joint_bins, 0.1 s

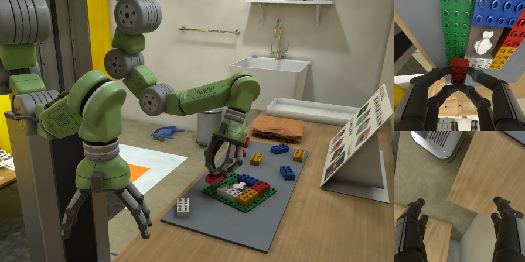R joints 14 -33 88 60 115 154 67, 431 -282 927, 0 0 -100, 82 57 0, 126, tips 18 -74 147, 18 74 147, -18 74 147, -18 -74 147. L joints 6 -23 61 73 146 151 -63, 434 124 880, -4 -45 -89, 100 -9 1, 25, tips 19 19 146, 18 -22 146, -18 -6 146, -18 4 146. Torso joints 705. Base. Camera 880 -659 1333, -52 78 -35, 83 56 2

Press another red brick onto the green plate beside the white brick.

128 128 128 128 128 128 128 255 128 128 128 128 128 128 128 128 128 128 128 128 130 128 128 125 127 129 124 20 128 128 128 128 128 128 128 128 128 128 128 128 128 128 128 128
